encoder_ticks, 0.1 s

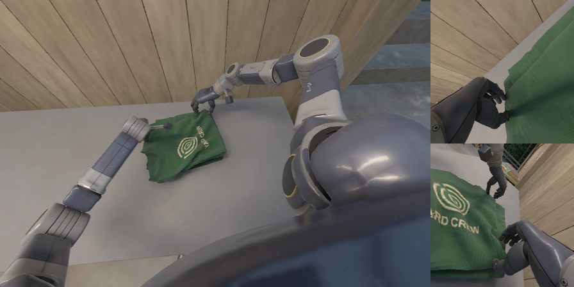R joints 41 88 -128 54 -11 44 87, 597 -235 108, 6 12 -99, 45 88 14, 44, tips 15 17 125, 21 76 126, 4 77 125, -12 77 122, -28 79 109. L joints 13 49 -70 70 9 -68 43, 610 50 80, 9 20 -98, -99 16 -6, 24, tips 15 -27 124, 21 -66 126, 4 -66 125, -13 -67 122, -28 -69 109. Torso joints 642. Base. Head -28 58. Camera 95 -34 689, 46 -25 -85, -47 -88 0
2515,3046,589,2667,1923,2553,3040,44,15,17,125,21,76,126,4,77,125,-12,77,122,-28,79,109,2195,2606,1253,2843,2155,1279,2535,24,15,-27,124,21,-66,126,4,-66,125,-13,-67,122,-28,-69,109,642,0,0,2048,1729,2709

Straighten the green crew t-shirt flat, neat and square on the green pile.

2511,3033,589,2658,1921,2551,3033,44,15,17,125,21,76,126,4,77,125,-12,77,122,-28,79,109,2199,2599,1251,2844,2147,1285,2540,24,15,-27,124,21,-67,125,3,-66,125,-13,-67,122,-28,-69,109,642,0,0,2048,1730,2709
